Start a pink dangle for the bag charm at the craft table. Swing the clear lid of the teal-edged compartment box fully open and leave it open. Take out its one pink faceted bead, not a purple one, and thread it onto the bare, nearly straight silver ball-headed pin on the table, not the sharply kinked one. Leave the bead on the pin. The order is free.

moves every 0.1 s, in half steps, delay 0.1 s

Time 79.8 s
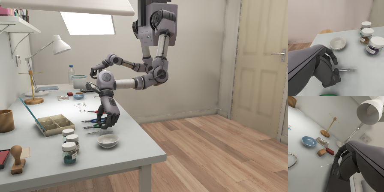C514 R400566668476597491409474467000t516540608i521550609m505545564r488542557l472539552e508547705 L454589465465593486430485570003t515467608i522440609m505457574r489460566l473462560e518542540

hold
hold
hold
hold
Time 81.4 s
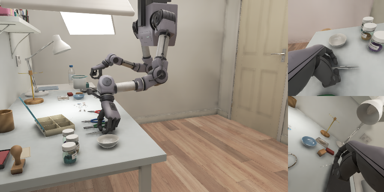C514 R400566668476597491409474467000t516540608i521550609m505545564r488542557l472539552e508547705 L454594465465593485430485570003t515467608i522440609m505457574r489460566l473462560e518543541

L500504500
hold
hold
hold
Lt500496500i500503500
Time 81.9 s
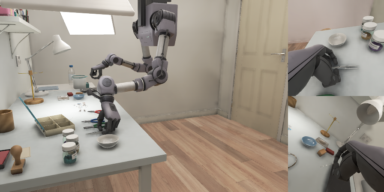C514 R400566668476597491409474467000t516540608i521550609m505545564r488542557l472539552e508547705 L454594465465593486430485570002t515466608i522441609m505457574r489460566l473462560e518543541

Lt500494500i499504500
Li500505500
Lt500497500i499505500
Lt500497500i499505500
Lt500501500i500500499r500500499l500500499
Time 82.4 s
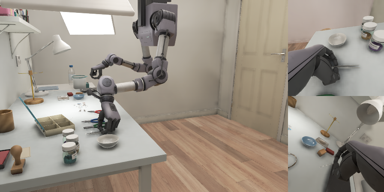C514 R400566668476597491409474467000t516540608i521550609m505545564r488542557l472539552e508547705 L454594465465593486430485570000t515461609i521446610m505457574r489460566l473462560e518543541

Lm500500499
Li500498500r500500498
Lt501499499i500501500l500500499
Lm500500499
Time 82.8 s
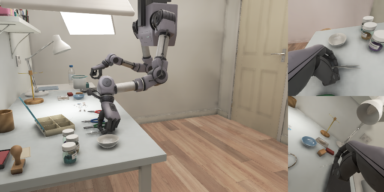C514 R400566668476597491409474467000t516540608i521550609m505545564r488542557l472539552e508547705 L454594465465593486430485570000t515462608i522445609m505457573r489460565l473462559e518543541

hold
L500498500t500499500
L500496500
L500492500
